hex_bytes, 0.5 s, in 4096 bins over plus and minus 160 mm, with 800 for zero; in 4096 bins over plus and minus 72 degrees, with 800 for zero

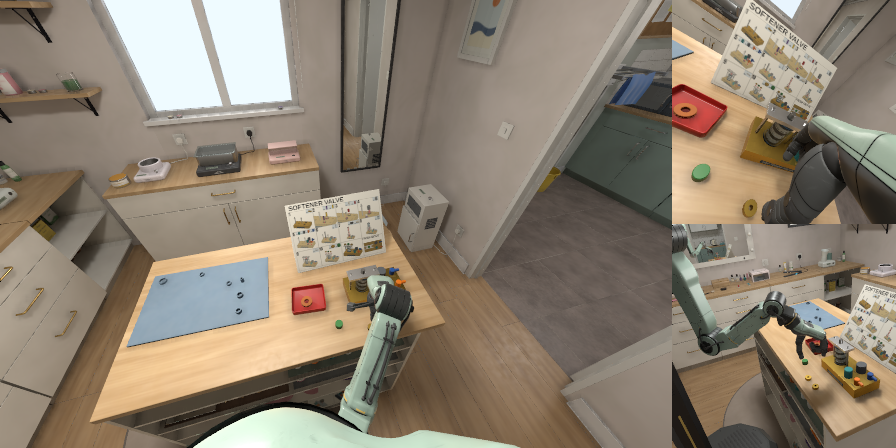R 116 736 419, -1 100 0, 8 0 100, 46, tips 19 10 149, 20 97 150, 8 53 89, -14 48 80. Camera 860, -1 67 75, 100 1 0

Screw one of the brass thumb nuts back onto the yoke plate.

7A96DBB7D7FA8008E0BA280085C8018017927FA8038017EE8018007F0
